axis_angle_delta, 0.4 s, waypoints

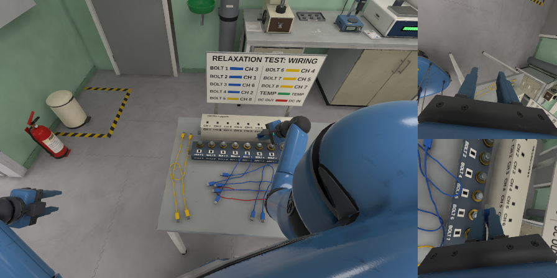R 478 -559 1007, 57 14 -81, 82 -13 55, 12. L 554 265 1124, 40 -31 -86, 67 -54 51, 40. Base. Head -31 52. Camera 94 -38 1756, 53 -31 -79, -51 -86 0

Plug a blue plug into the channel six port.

right position: 4.3 -3.3 3.0; rotation: -0.77 0.11 0.63 36.2; gripper: 0.0
left position: 0.0 0.0 0.0
base: 0.0 0.0 0.0
head: 0.1 0.0
